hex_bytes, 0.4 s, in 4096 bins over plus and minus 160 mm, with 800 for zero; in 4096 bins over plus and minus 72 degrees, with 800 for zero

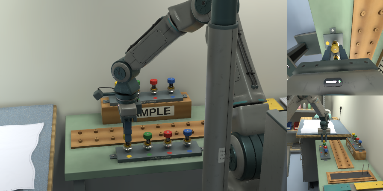R -62 719 1341, -1 100 0, -15 0 99, 25. Base. Camera 791, -1 40 92, 100 2 0

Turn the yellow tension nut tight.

8017FF80F8037FDD25FFF800800800
